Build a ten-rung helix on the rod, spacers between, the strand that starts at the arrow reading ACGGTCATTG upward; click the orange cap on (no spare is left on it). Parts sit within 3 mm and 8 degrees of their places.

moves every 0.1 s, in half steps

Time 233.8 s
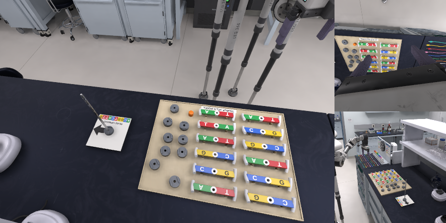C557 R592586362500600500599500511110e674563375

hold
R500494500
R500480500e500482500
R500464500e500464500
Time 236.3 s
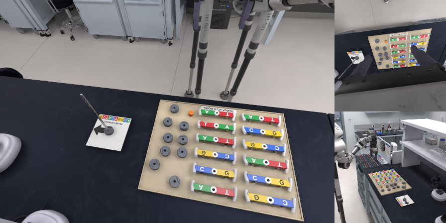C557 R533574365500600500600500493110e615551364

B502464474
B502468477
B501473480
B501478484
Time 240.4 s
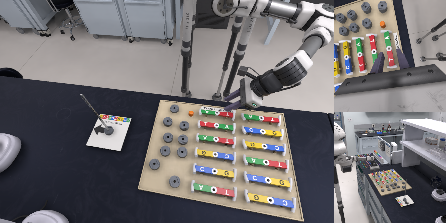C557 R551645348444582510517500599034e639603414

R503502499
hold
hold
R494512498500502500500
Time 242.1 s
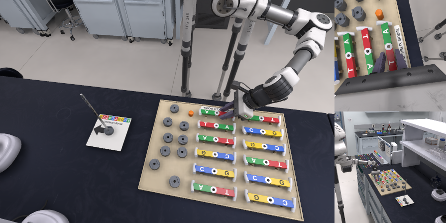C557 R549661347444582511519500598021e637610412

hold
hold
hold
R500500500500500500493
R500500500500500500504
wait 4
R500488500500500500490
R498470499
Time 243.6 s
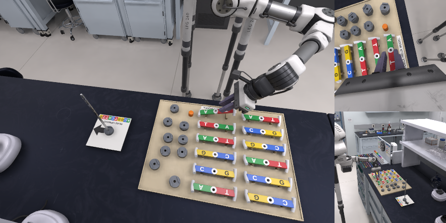C557 R546647346444582510518500598020e637603407

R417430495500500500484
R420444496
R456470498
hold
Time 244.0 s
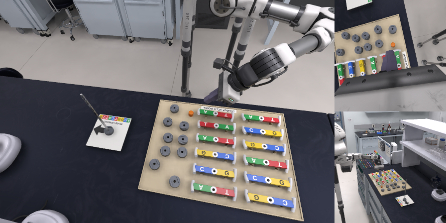C557 R530634345445583511519500598000e632596394

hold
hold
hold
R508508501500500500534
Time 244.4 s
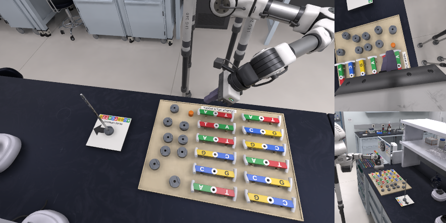C557 R530633345444582511518500598000e632596395

R521518501
R539534499500502500500
R554548499500504500500
R558552498500504500500
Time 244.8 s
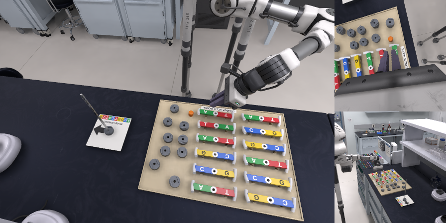C557 R537640345444582511520500598016e635600401

R553546501
R540534502500502500500
R525522501
R515514499
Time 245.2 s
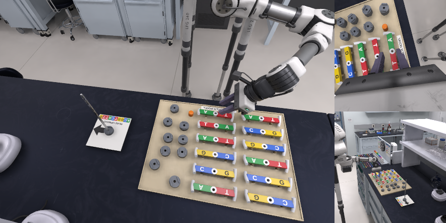C557 R546648346444582512521500598034e637605407

R509508499
R504504500
hold
hold
hold
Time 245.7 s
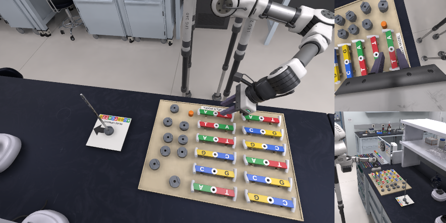C557 R547649346444582512521500598034e637605408

R500514500
R501532503
R501544503
R499548502500502500500
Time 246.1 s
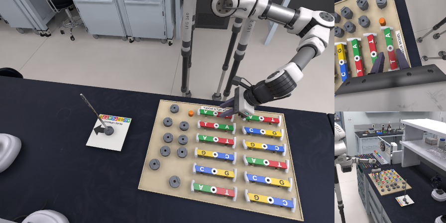C557 R548655346444582512522500598034e637608409

R499538502
R500522500
R500508500
R500502500
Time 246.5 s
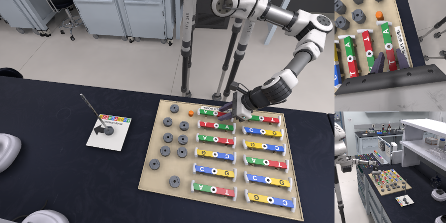C557 R548661346444582513522500597034e636610409

R500500500500500500478
hold
hold
hold
hold
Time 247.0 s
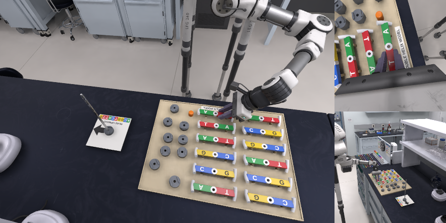C557 R548661346444582513522500597019e636610409

hold
hold
hold
R500488500500500500490
R498470499
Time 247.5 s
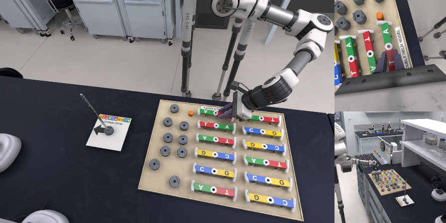C557 R548660346444582513522500597019e636610409

R492444499
R483422500
R460414498
R437418498
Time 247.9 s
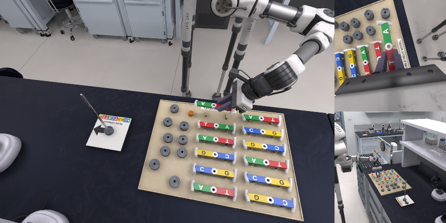C557 R543645346444582513522500597019e636602405

R422424497500498500500
R417428495
R417430495
R417430495
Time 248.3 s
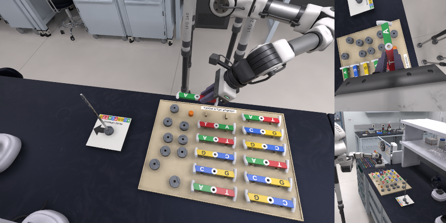C557 R526629344445583512521500598019e630593390

R414430496
R414430496
R416432496
R417432495
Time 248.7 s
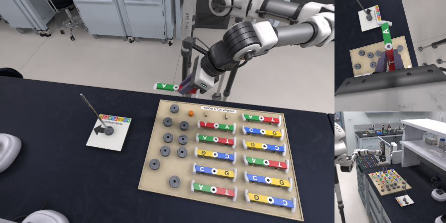C557 R508614343445582512521500598019e618582376

R412436495501498503500
R407442493
R402452493
R400460495
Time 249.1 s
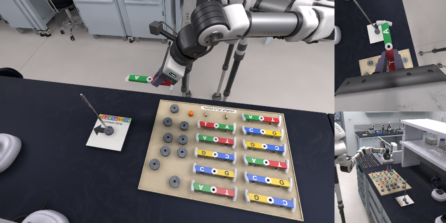C557 R485600341444582512521499598019e603572364

R396470493
R394478492
R391484494499498502500
R393492494
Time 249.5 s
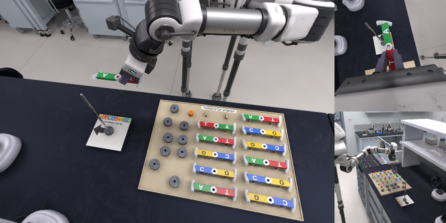C557 R465596340444582512520499598019e582566355

R398498492
R407504493
R427504494
R448504496498498499500
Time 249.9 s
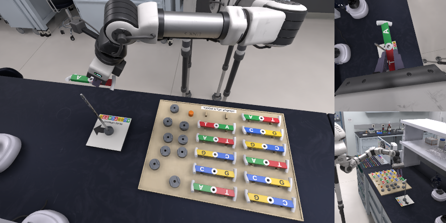C557 R443596338444582512520500598019e564564351

R470504495
R482504497
R490502498
R494500498
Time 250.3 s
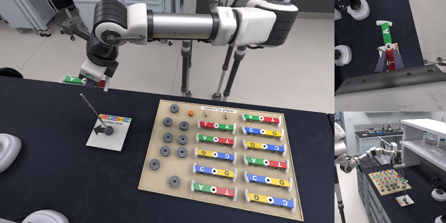C557 R440596337444582511519500598019e559564351

hold
hold
hold
R497500490
R494500481
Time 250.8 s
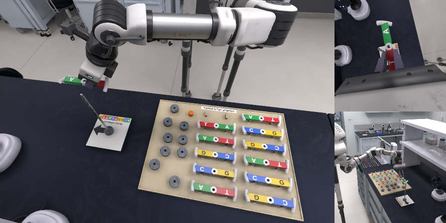C557 R439596337444582511519500598019e558564350

R490502471
R489504466500498500500
R490504471
R492504480
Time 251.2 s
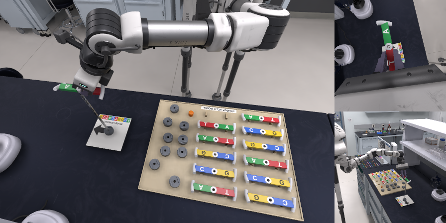C557 R437597330444582511519500598019e554566350

R495506490
R500510496
R501514498
R500518500
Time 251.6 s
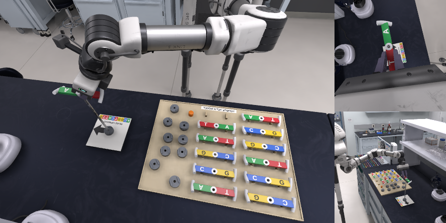C557 R437599329444582511519500598019e554567350

R500526500
R500538500
R500558500
R500576500
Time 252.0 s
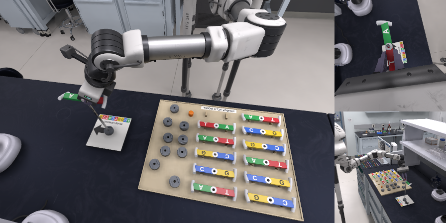C557 R437606329444582510519500598019e555571349

R500586500
R500592500
R500594500
R501594498
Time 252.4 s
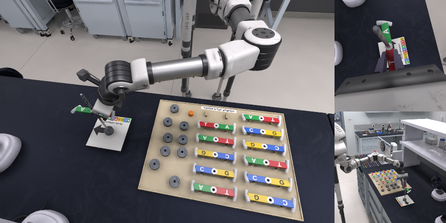C557 R437627329444582511519500598019e556580347

R500594500
R500594500
R500588500
R500578500
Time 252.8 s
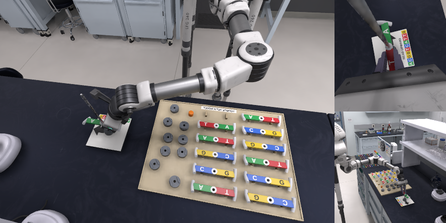C557 R437645329444582511519500598019e556591347

R500562500
R500550500
R500534500
R501520498
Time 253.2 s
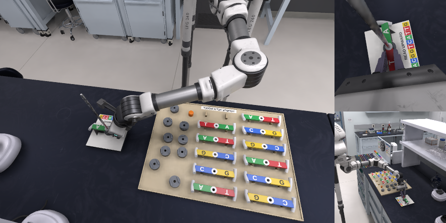C557 R437659329444582511519500598019e555596347

R501508498
hold
R500504500500498500500
hold
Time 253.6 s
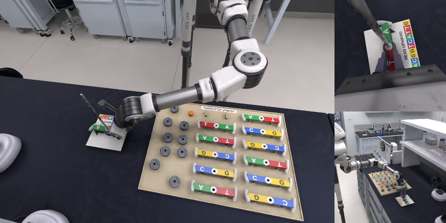C557 R437659329443582510518500598019e555597347

hold
R500506500
R502508501
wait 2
R501504503
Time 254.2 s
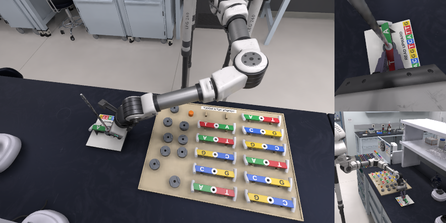C557 R437659329443581510518501598019e555597347

R500502500501502498513
hold
R500502500
hold
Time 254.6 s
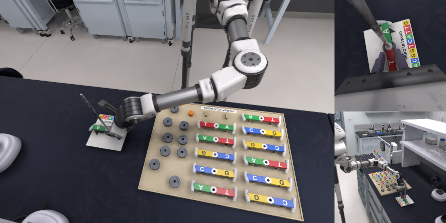C557 R437660329444582511519500598032e555597347

R502496501
R509486499
R518474496
R538458495
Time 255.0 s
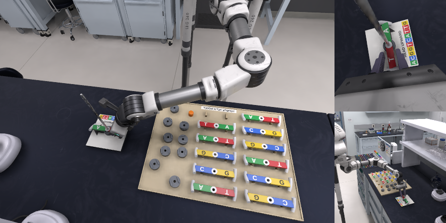C557 R440656329444582511519500598032e557596347

R560446495500504500500
R583460501501512503500
R599484509501520503517e590504516
R608498515501524503500
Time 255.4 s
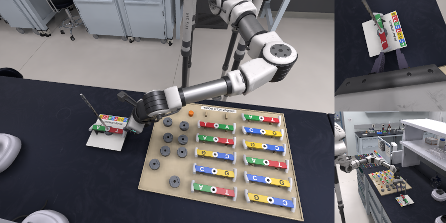C557 R458649330444581516528500596032e573593349

R613502519503524503500
R615504517503524503500
R617506514503526503500
R615506511503526503500
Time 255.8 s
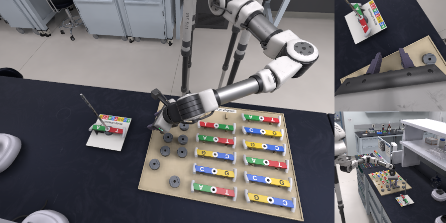C557 R483649333445579527545500589049e593598357

R614506510503526503500
R605506511503524503500
R591504508503520503500
R566504506502516501500
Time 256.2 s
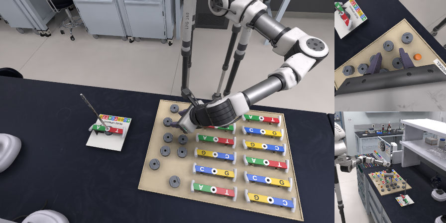C557 R504650336448577537558501581049e606602365

R544504503502510501500
R525504501502506501500
R515502501
R506500500
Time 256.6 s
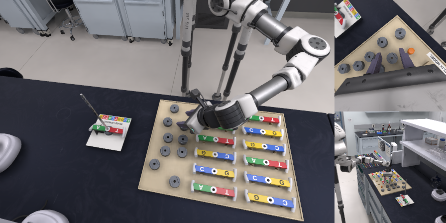C557 R509651336449576539561500579049e609603368

R502500501
hold
R500500500500502500500
hold
hold
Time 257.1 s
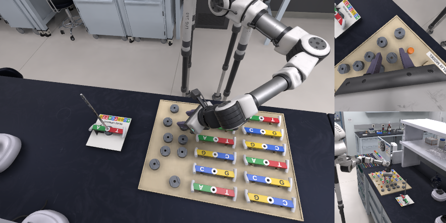C557 R509650336449576540562500578049e609603368

R500516500
R499532497
R500544496
R500548496
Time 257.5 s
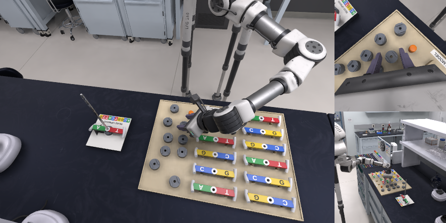C557 R509656336449576540562500578049e609606368

R501538498
R500522500
R500510500
hold
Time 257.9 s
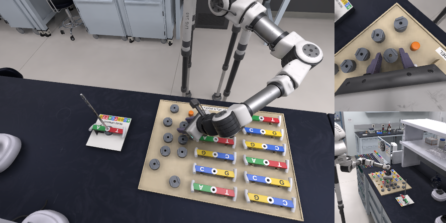C557 R509662336449576540562500578049e608609368

hold
R500500500500500500481
hold
hold
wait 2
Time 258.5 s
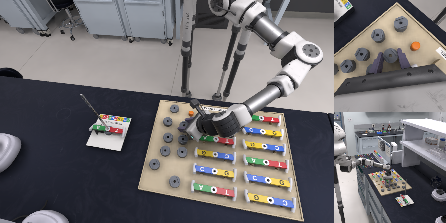C557 R509662336449576540562500578038e608609368

hold
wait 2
R500486500500500500490
R498468499
R487444500500496500500
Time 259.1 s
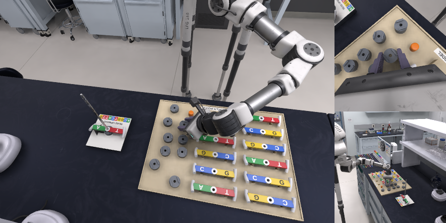C557 R509659335449577540562500578037e608607368

R472424500500492500500
R453416500500488500500
R437416498500484500500
R426418498500480500500e471446474
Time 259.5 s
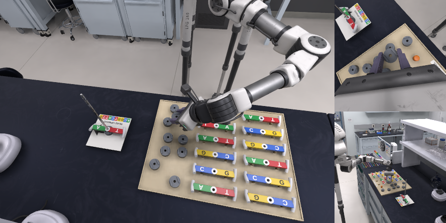C557 R501644335447577536556500583037e605598364

R422418497500478500500
R422420497501478503500
R423420495501480503500
R423420495500480500500
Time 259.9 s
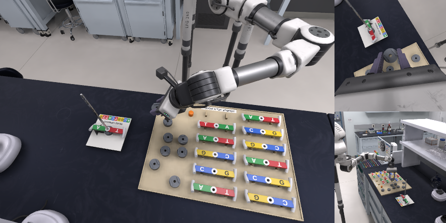C557 R483624334441577527541500591037e597587358

R424420497500480500500
R422420497499478502500
R421422494499478502500
R419428495500478500500
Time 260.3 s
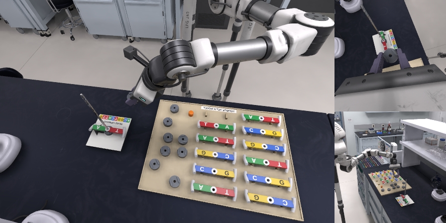C557 R466607332438577517526500597037e585574354

R415436494500478500500
R412448495499478502500
R414462496499480502500
R431482496499484502500e442468502
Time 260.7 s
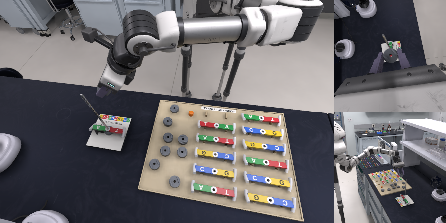C557 R447596331436577507510500599037e570562352

R450496496500490500500e456476505
R469502497500494500500e473488503
R482500497e485496499
R492502499499498502500e494502498
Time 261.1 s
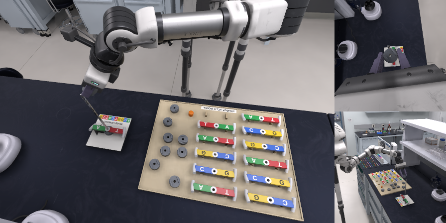C557 R439595330436577504505500600037e563559353

R494502500
hold
hold
hold
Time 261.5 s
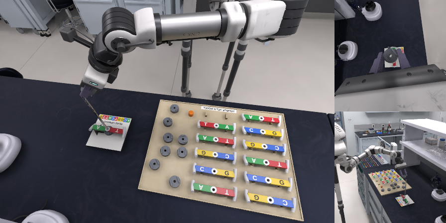C557 R438595330435576503505500600037e562559352

R494500500
R484502498
R473502498
R468504499
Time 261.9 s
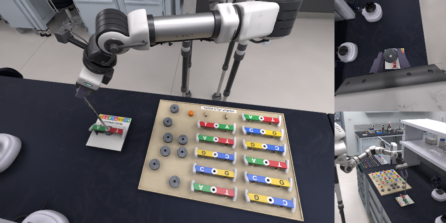C557 R435596330435576503505500600037e559560352

R473504498498500499500
R481504499
R490508498
R496512499
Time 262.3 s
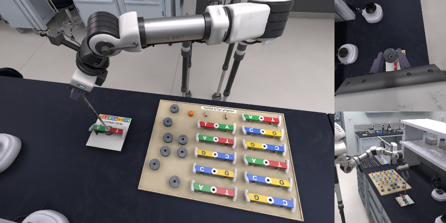C557 R431597329436577503505500600037e555560352

R500514500
R502518501
R500530500
R500546500
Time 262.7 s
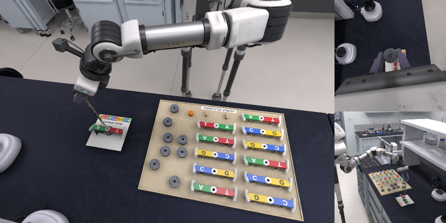C557 R431603330436577503505500600037e555562351

R500568500
R502588501
R500600500
R500606500
